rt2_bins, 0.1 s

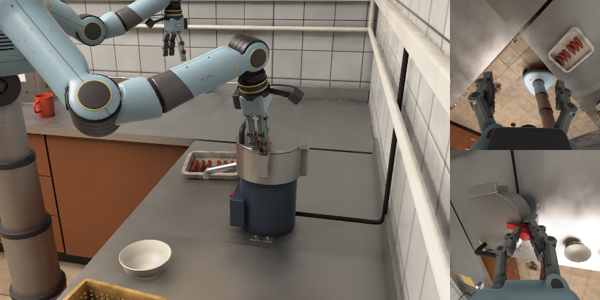R 499 -474 274, 28 13 -95, -73 -61 -30, 17. L 614 242 346, 0 0 -100, 0 -100 0, 104. Camera -75 -1277 659, 47 80 -38, 86 -51 -2

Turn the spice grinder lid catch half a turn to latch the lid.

0 128 129 128 120 125 158 227 128 128 128 128 128 128 0
